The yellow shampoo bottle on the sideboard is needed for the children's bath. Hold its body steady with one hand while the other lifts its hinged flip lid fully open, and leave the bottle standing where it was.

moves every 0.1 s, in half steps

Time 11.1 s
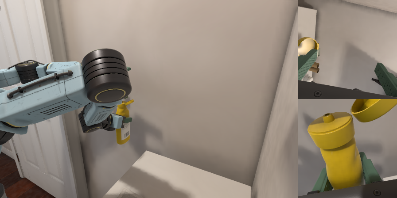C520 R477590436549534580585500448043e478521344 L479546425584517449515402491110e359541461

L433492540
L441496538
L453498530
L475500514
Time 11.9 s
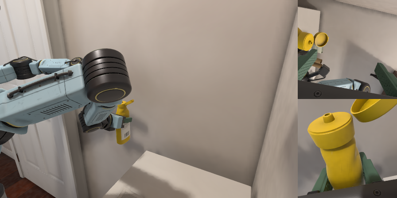C520 R477590436549534580585500448043e478521344 L465545433584517449515402491110e346539472

R528498481500510500500
R549500463500520500500e499504471 L500500500
R568500451500528500500e497504465
R581498443500534500500e496504459
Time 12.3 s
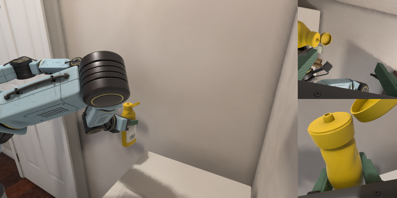C520 R487590429559535573578500437043e478522338 L465545433584517449515402491110e346539472

R588500439500536500500e494504462
R591500436500538500500e494502466
R590500434500538500500e493500471
R588498434499538498500e495500477
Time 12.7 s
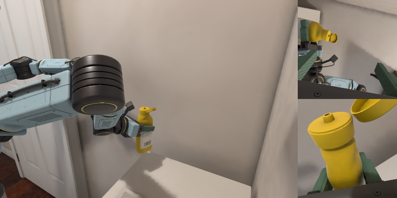C520 R506590415576535554558500419043e477522330 L465545433584517449515402491110e346539472

R588498434499536498500e495498485
R590500434500536500500e496498487
R590500434500538500500e498500492
R588500432500538500500e499502498
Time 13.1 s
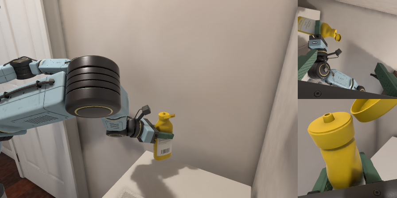C520 R526590401588534532534500406043e476522327 L465545433584517449515402491110e346539472

R588498434500536500500e501506497
R588498434500536500500e503508503
R588500434500536500500e506512506
R586498435497536499500e508512512
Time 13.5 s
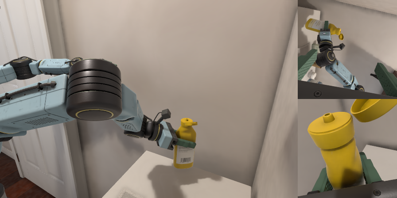C520 R545591386594534507507500400043e477524327 L465545433584517449515402491110e346539472

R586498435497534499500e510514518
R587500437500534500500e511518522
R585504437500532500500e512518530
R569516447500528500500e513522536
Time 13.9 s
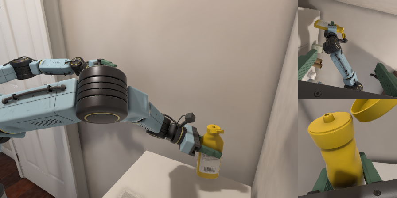C520 R564591372592534483482500402043e479528332 L465545433584517449515402491110e346539472

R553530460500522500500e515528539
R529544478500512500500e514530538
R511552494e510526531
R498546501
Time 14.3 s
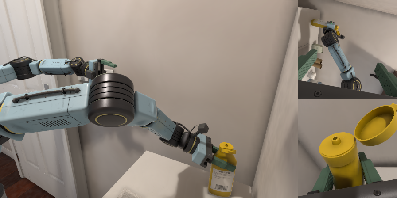C520 R571599367590534473472500404043e482533340 L465545433584517449515402491110e346539472

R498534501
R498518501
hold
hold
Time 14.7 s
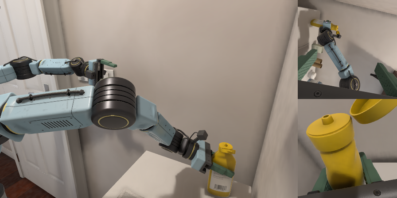C520 R571604367590534474472500404043e482535341 L465545433584517449515402491110e346539472

hold
R500500500500500500529
hold
hold
hold
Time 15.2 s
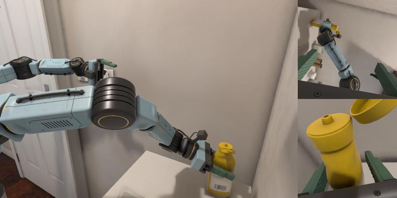C520 R571604367590534474472500404072e482536341 L465545433584517449515402491110e346539472

hold
hold
R498500501500500500538
R489496504
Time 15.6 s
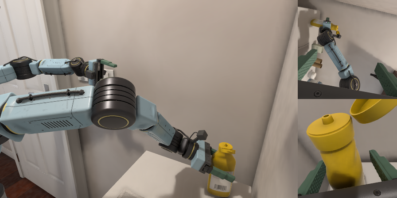C520 R570604367590534474472500404089e482535341 L465545433584517449515402491110e346539472

R477492507
R458486513
R441480519
R429476522e493476483
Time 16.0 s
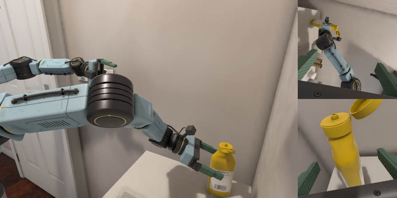C520 R560600370590534474472500404110e481533338 L465545433584517449515402491110e346539472

R425474522e493474490
R429476522e493478492
R438480517e494482495
R457486511
